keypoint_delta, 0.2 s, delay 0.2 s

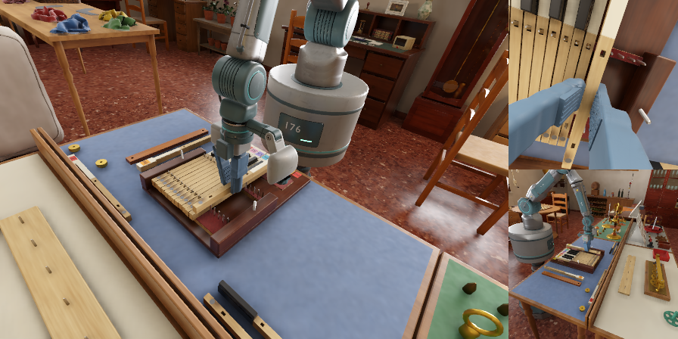R -7 402 461, 2 100 -2, 75 -3 -66, 12. Base. Camera 1196, 6 60 80, 100 -10 0

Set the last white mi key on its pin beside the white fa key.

R500509500508499493491500508 B500500500
